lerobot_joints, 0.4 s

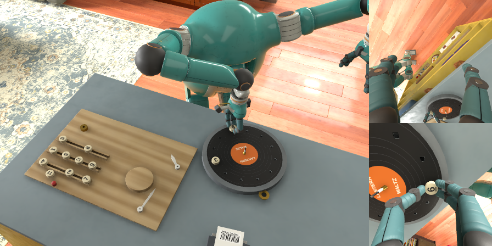R joints 141 60 -102 124 -70 69 83, 393 -86 53, -1 0 -100, -100 -4 1, 18, tips 0 -18 145, 12 17 147, -12 17 146. L joints 138 112 -84 119 -65 105 39, 370 382 186, 0 0 -100, 100 -2 0, 126, tips 0 75 145, 12 -74 147, -12 -74 146. Torso joints 372. Base. Camera 1119 -456 986, -64 16 -75, 24 97 0
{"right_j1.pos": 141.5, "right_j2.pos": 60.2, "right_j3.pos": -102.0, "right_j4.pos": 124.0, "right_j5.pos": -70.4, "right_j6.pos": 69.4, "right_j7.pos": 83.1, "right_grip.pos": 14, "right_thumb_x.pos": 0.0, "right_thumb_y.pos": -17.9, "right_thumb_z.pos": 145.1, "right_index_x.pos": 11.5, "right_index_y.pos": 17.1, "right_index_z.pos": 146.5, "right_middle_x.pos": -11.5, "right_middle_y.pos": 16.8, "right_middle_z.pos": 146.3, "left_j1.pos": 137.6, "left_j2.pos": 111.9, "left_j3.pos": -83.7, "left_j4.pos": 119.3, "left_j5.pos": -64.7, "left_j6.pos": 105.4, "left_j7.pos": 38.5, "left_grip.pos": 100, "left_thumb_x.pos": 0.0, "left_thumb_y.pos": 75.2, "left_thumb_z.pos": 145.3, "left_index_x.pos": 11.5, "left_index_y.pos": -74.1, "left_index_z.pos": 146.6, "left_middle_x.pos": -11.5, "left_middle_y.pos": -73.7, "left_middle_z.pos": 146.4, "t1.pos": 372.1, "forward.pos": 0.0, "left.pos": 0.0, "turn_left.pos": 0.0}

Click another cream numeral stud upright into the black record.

{"right_j1.pos": 140.2, "right_j2.pos": 59.9, "right_j3.pos": -102.6, "right_j4.pos": 124.2, "right_j5.pos": -71.8, "right_j6.pos": 68.2, "right_j7.pos": 84.1, "right_grip.pos": 2, "right_thumb_x.pos": 0.0, "right_thumb_y.pos": -7.8, "right_thumb_z.pos": 141.0, "right_index_x.pos": 11.5, "right_index_y.pos": 9.5, "right_index_z.pos": 144.3, "right_middle_x.pos": -11.5, "right_middle_y.pos": 9.2, "right_middle_z.pos": 144.2, "left_j1.pos": 137.6, "left_j2.pos": 111.9, "left_j3.pos": -83.7, "left_j4.pos": 119.2, "left_j5.pos": -64.7, "left_j6.pos": 105.3, "left_j7.pos": 38.5, "left_grip.pos": 100, "left_thumb_x.pos": 0.0, "left_thumb_y.pos": 75.2, "left_thumb_z.pos": 145.3, "left_index_x.pos": 11.5, "left_index_y.pos": -73.3, "left_index_z.pos": 146.2, "left_middle_x.pos": -11.5, "left_middle_y.pos": -73.7, "left_middle_z.pos": 146.3, "t1.pos": 372.0, "forward.pos": 0.0, "left.pos": -0.1, "turn_left.pos": 0.0}
